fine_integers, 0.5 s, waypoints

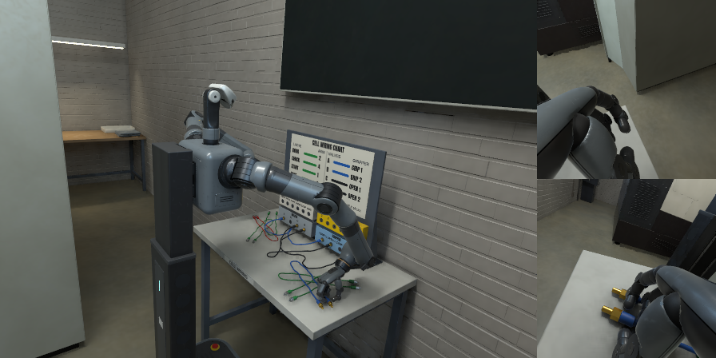R 344 -439 3, -20 -25 -95, -94 33 11, 13, tips 17 26 108, 26 67 109, 6 44 75, -13 40 67. L 373 417 224, 23 44 -87, 97 -4 24, 8, tips 17 -29 107, 25 -64 108, 6 -43 74, -13 -40 67. Base. Camera -539 -1183 807, 57 77 -27, 81 -58 6
34376,-43866,332,16476,-22934,1177,1316,1711,2589,10808,2582,6732,10904,560,4377,7511,-1312,4045,6699,37290,41696,22393,-20335,-20616,-7447,760,1705,-2930,10740,2548,-6352,10839,560,-4329,7446,-1307,-3988,6671,0,0,0

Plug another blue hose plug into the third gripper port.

34761,-43957,407,16536,-23247,1899,419,1711,3089,10808,2447,5864,10913,560,4365,7424,-1308,4046,6745,37274,41714,22390,-20337,-20617,-7445,810,1697,-2926,10739,2557,-6347,10843,560,-4330,7457,-1303,-3984,6732,1,1,-7
